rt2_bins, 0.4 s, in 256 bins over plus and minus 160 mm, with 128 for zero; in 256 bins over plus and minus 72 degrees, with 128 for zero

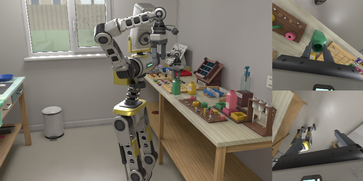R 302 -354 1331, 0 0 -100, 0 -100 0, 110. L 142 523 1018, 0 0 -100, -85 53 0, 35. Base. Camera 721 -1505 1534, -41 87 -28, 91 42 -1

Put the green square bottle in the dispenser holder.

0 128 128 128 128 128 128 0 158 118 159 128 128 93 183 128 128 128
